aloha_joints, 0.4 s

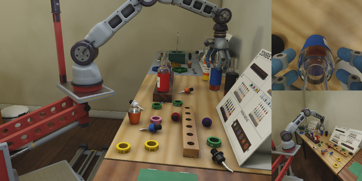R joints 38 44 67 0 68 -117, 857 -422 134, 1 0 -100, 19 98 0, 60, tips 19 -38 147, 18 38 147, -18 38 147, -18 -38 147. Torso joints 328. Base. Camera -188 -1155 400, 55 77 -31, 81 -58 -1
[0.656, 0.776, 1.163, 0.001, 1.195, -2.034, 0.48, 0.019, -0.038, 0.147, 0.018, 0.038, 0.147, -0.018, 0.038, 0.147, -0.018, -0.038, 0.147, 0.328, 0.000, 0.000, 0.000]

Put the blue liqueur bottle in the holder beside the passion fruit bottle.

[0.656, 0.776, 1.172, 0.001, 1.185, -2.035, 0.41, 0.019, -0.033, 0.147, 0.018, 0.033, 0.147, -0.018, 0.033, 0.147, -0.018, -0.033, 0.147, 0.328, 0.000, 0.000, 0.000]
